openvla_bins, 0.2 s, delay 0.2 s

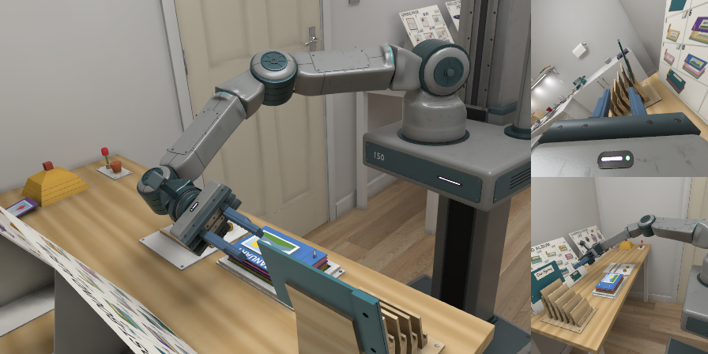R -29 95 655, 70 32 -64, -59 76 -27, 32. Base. Camera 515, -9 -91 -41

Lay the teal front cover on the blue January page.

131 130 112 114 123 138 74 128 128 128
